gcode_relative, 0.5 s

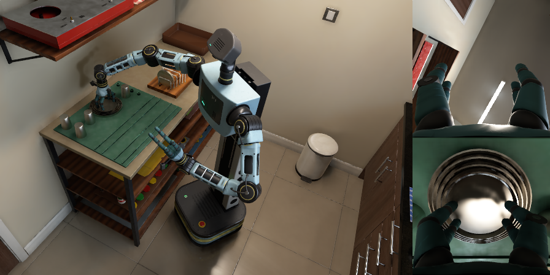R 489 -565 880, 0 0 -100, -84 -55 0, 79, tips 19 -48 131, 19 47 131, -19 47 131, -19 -47 131. L 424 128 1207, 50 -17 85, -10 96 26, 112, tips 19 66 131, 19 -66 131, -19 -66 131, -19 66 131. Base. Camera 766 931 2128, -40 -57 -72, -87 49 10

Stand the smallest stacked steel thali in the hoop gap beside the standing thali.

T1 G91 G1 X0.2 Y0.1 Z-2.3 A0.0 B0.0 C0.0 S79.1
